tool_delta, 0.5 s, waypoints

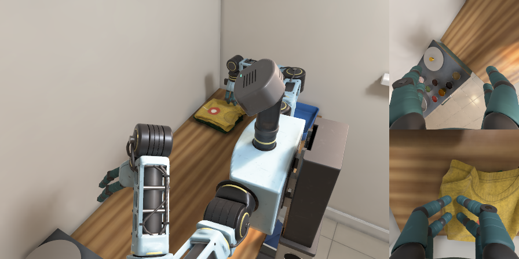R 164 897 1324, -2 100 1, -51 0 -86, 8, tips 19 -12 131, 19 12 131, -19 12 131, -19 -12 131. L -185 586 477, -39 91 16, 92 37 16, 112, tips 19 66 131, 19 -66 131, -19 -66 131, -19 67 131. Base. Camera 987, -3 63 77, 100 4 0

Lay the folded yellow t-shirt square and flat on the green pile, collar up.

R533500478501496500517t500491500i500510500m500510500r500490500 L500500500500500500500t500500500i500500500m500501500r500500500 B500500500
